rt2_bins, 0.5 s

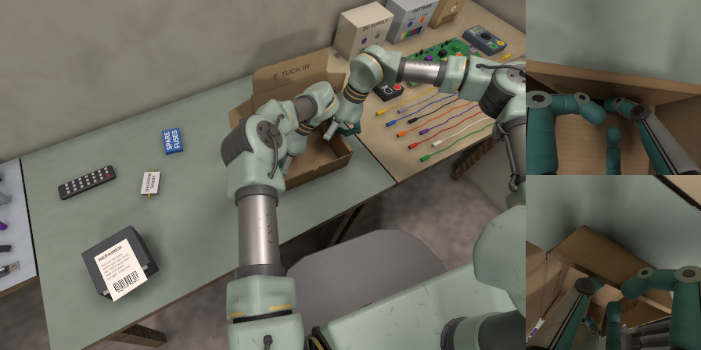R 556 -166 54, -2 26 -97, -99 -11 -1, 9, tips 0 0 147, 17 9 108, -16 10 108. L 537 21 25, -3 50 -87, 73 61 32, 13, tips 0 -6 142, 16 -9 109, -17 -9 108. Base. Camera 93 215 763, 49 -18 -85, -34 -94 1

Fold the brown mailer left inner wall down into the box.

0 128 128 128 128 128 128 232 128 128 128 128 128 128 128 128 128 128 135 132 128 128 128 227 128 132 130 128 128 128 128 128 128 128 128 128
